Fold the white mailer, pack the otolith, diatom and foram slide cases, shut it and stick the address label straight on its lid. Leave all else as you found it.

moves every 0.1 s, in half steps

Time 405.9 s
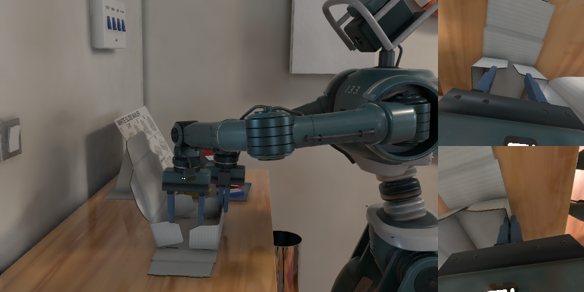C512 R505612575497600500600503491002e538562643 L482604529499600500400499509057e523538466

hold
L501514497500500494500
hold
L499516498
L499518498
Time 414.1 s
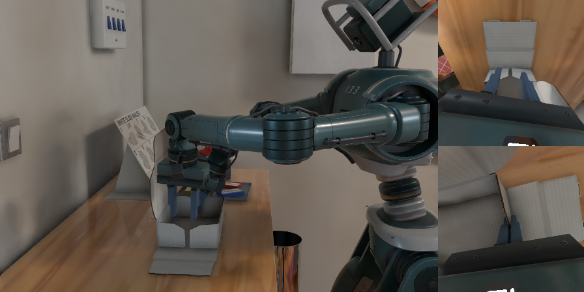C512 R485618588462593504508499600002e540554651 L481596515500599515407495535040e531537450

L490496432535562522500
R500500500497500499500 L490504432537562522500
R500494500492500501500 L492514431537562522500
R501488502488500502500 L495520432537562524500
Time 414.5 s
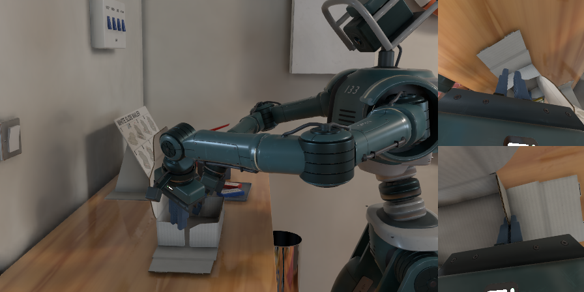C512 R485618588462593502508502600002e541554652 L479596500497591542434467567009e544542436

R499482503484500501500 L495524434535562524500
R498482501484498501500 L496528436533558523500
R501482502484500501500 L498546454520538515500
R501484502484500501500 L499562484
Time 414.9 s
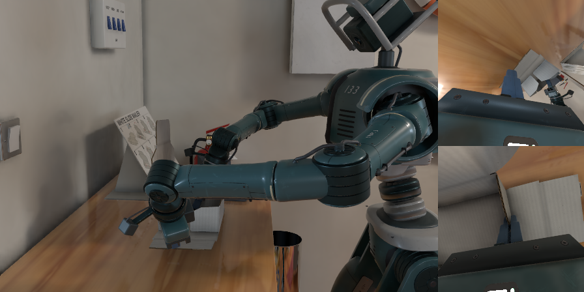C512 R485614588462592491508513599002e544553657 L478603487504579561468443576000e548549434

R501490502 L501544516
L502516539500500500500e490504509
L505502549e488498508
L505496547e490498508
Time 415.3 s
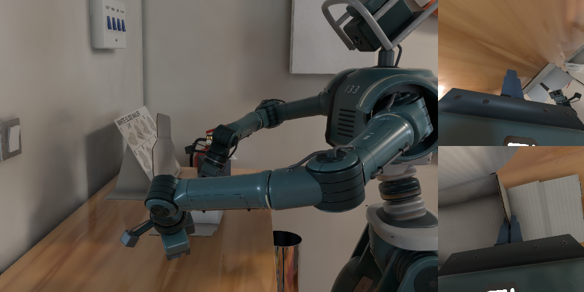C512 R485613589462591487508517598002e546553658 L479609493505579562469443576000e546551436

R500504500503500501500 L502472533499504503500e494490502
R499508498506500500500 L502450520500508506510
R499512498510500499500 L503456516502514512500
R499514498513500500500 L502476520501522516520
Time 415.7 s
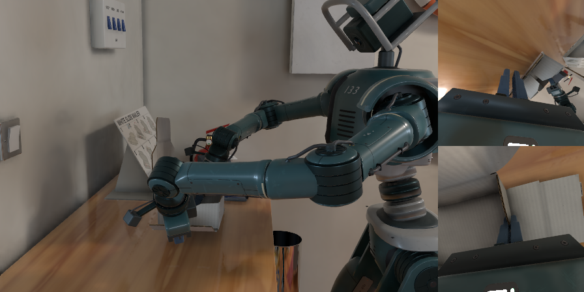C512 R485614588462592491508513599002e544553657 L480601499505579561476441577010e546549436

R499516498515500499500 L502488527502526518500
R499516498516500499500 L503488535502526520519
R500514500514502498500 L505492540502524520500
R502512499512502498500 L505494547501520516518
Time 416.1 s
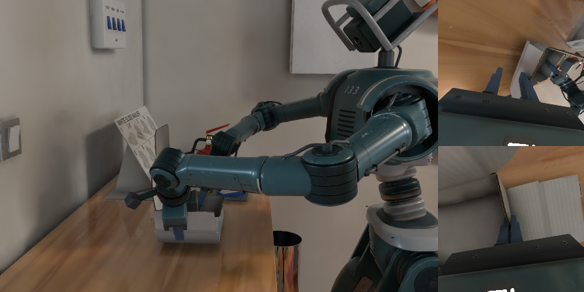C512 R485617588462593500507503600002e541554653 L480599506505579561500439579037e544549437

R500508500 L505490555501514508500
L505486561501506504506
L507488565
L507496565
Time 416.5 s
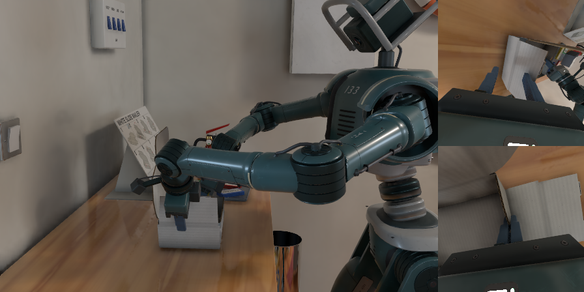C512 R485618588462593502507501600002e540554651 L481597517505579561507438578052e540550441

L507506559
L504516551e482502523
L505522547
L504526543
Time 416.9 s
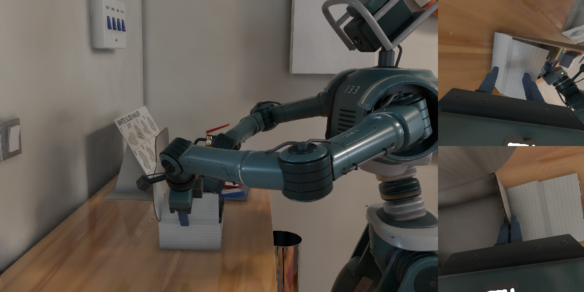C512 R485618588462593503508500600002e540554651 L482599530505579562507438578052e536550447

L503534528
L501542510496500499496
L500548500475500500500
L499550498451500504494
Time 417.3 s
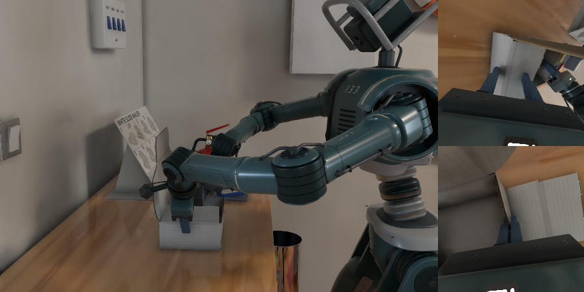C512 R485618588462593503508500600002e540554651 L483607534505583556507444582048e533552451

L499544498439500505500
L499536498439500505496
L501534496439500505500
L500530494445500505487
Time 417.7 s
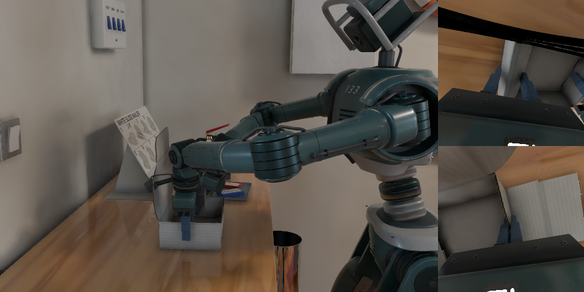C512 R485618588462593503508500600002e540554651 L483614533501599516509484598041e524546464

L499522490465498503500
L498516486487498500468
L497510484498500501500
L497506484
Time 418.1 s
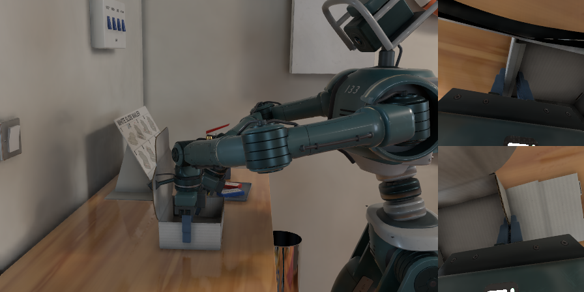C512 R485618588462593503508500600002e540554651 L482617532500600502508498600023e522545470

L499504484
L499504485
L498502488
L499502492
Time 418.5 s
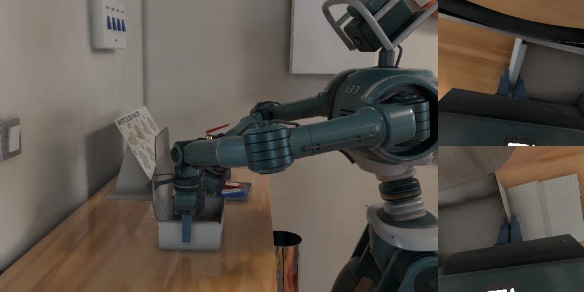C512 R485618588462593503508500600002e540554651 L482616530500600501508499600009e523544468

hold
L499500496500502500500
hold
hold
L501506496502502499506
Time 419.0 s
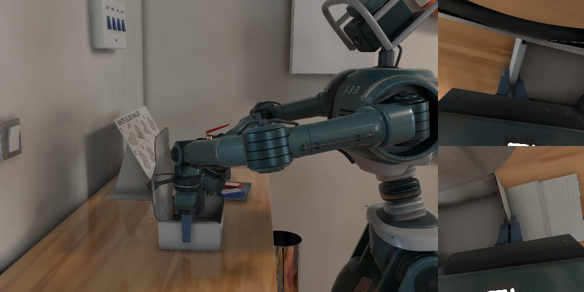C512 R485618588462593503508500600002e540554651 L482616530500600500508500600009e522544469

L501510496
L501516496
L499520496
L501522496
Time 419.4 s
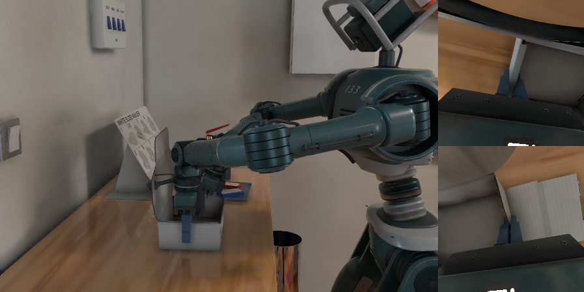C512 R485618588462593503508500600002e540554651 L482616530500600500508500600010e523545469

L501522496
L501522496
hold
hold
R498502501500500500500
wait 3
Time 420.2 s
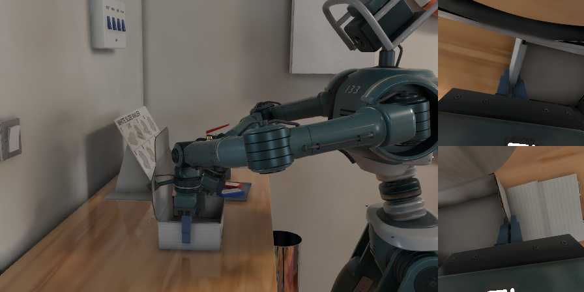C512 R485618588462593503508500600002e540554651 L482617530499600500508500600009e523545469

R498502501500500500523 L501510497499502498490
L501502497
R498498501 L501500497
R500488500
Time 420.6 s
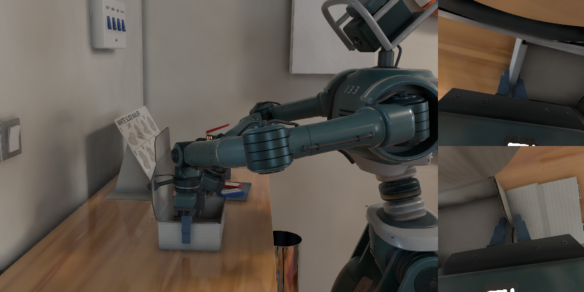C512 R485618588462593503508499600025e540554651 L482617529499600500509501600009e523545468

R498458501
R497426503
R496404514
R499402530495500497474
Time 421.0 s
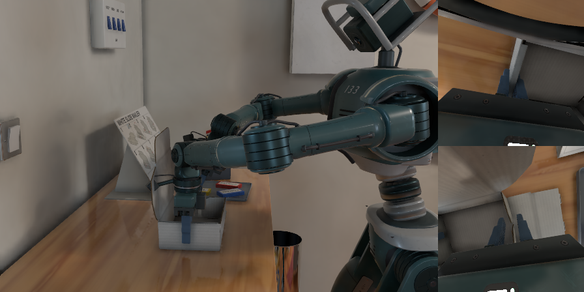C512 R484604589462593503508500600025e540548653 L482617529500600500509500600009e523545468

R504434558479506486500
R510470583460512475500
R515492596448516471500
R515502598444518470500 L501500502502500499500
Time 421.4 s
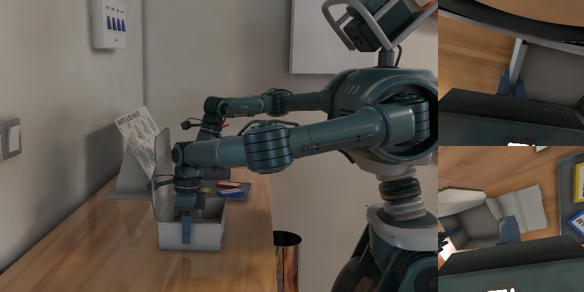C512 R487595607478595477519527594000e552545667 L482617529500600500509500600009e523545468

R514516594443518468500 L500496500508500499500
R512530589445518468500 L499490498514500498500
R512540587451516472500 L499490496516500497500
R510546581459512478500 L499490498516500499500
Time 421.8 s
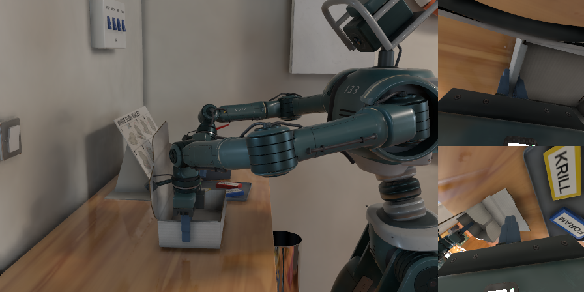C512 R489602627493583444539554575000e565549675 L482615529501600509509491599009e524545465

R506556551475508487500 L499490498516500499500
R502562512 L499490498515500499500
R499542477 L499492496
R496516457 L499496498504500501500
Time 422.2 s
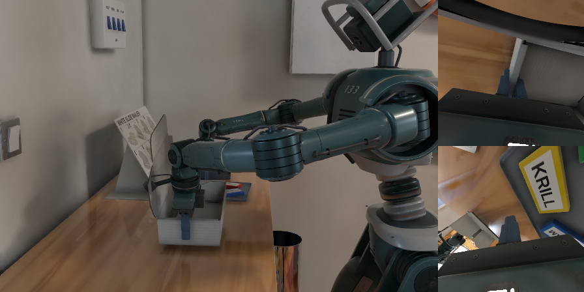C512 R489611628495578438543558569000e565554674 L482613528501599517509483598009e526546460

R497502453
R498494454
R497468465501496502500 L501502502496500499500
R497446478502492506510 L501506502492500501500
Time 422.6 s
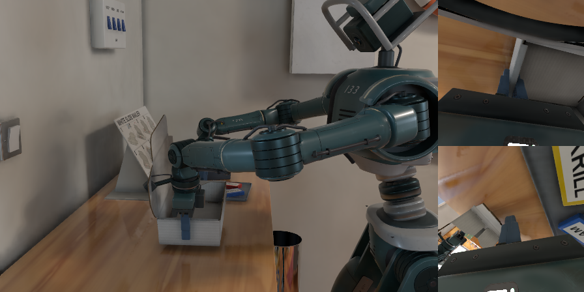C512 R489607620495579439541557571000e563554672 L482614529501599515509485598009e526546461

R499450484502486512500e495478504 L501508502490500501500
R500470481501478516523 L501508502488500502500
R498480473500474519500 L499508504485500501500
R497484465501474521520 L499508503485500501500
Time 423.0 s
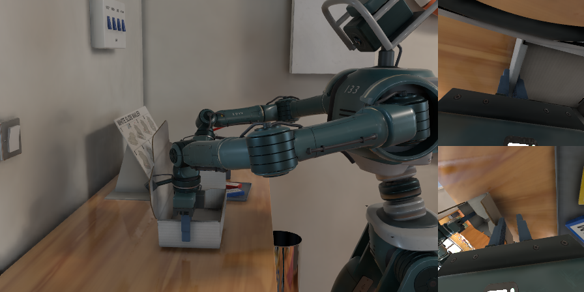C512 R488601615495579439522561576028e562551672 L482615529501600506509494599009e524545465

R497486459502476520500 L501508502488500502500
R497488453501478516518 L501506502490498501500
R496486444 L501504502494498500500
R495486439499496503505
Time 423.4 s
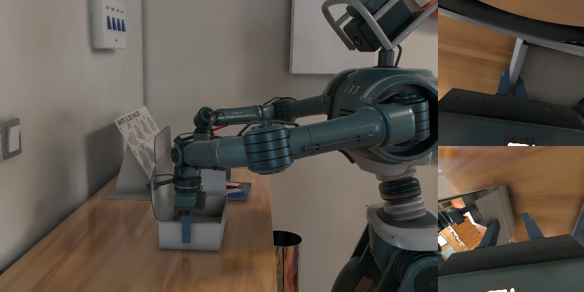C512 R488598604495579439507562578052e559552670 L482617530500600501509499600009e523545468

R495490434 L499502498
R497496434500500500500
R498506442
R496514449
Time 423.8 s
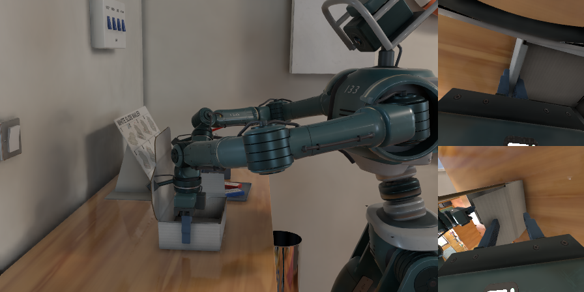C512 R487598591495579439506562578052e553553665 L482617529500600500509500600009e523545468

R495522453
R496526457 L501500502
R498534473
R500542487504500501496
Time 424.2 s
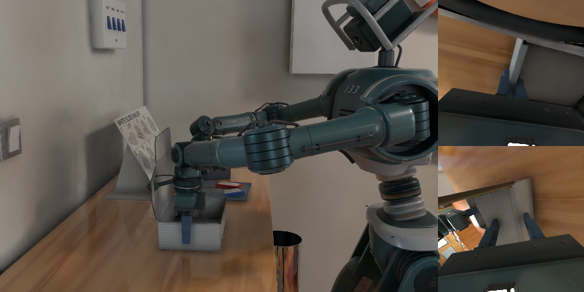C512 R486602584495579438506562578052e550556661 L482617529499600500509500600009e523545468

R501548497527500498500e477492480
R501550502549500495495e457474466
R501542502559500495500
R501536504561500495496
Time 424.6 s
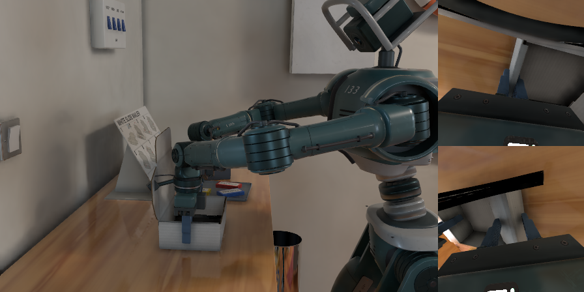C512 R486612583497595468507532594041e542553654 L482617530499600500509500600009e523545468

R500532506561500495500
R500532506557500494487
R499524511535500497500
R501516515513500500468
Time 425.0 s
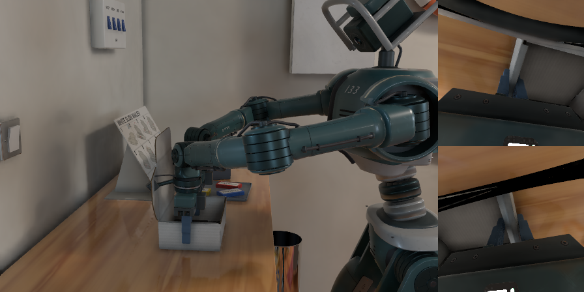C512 R486617585500600499508501600027e533549642 L482617529499600500509500600009e523545468

R502508514
R503506516
R501504516
R501504516
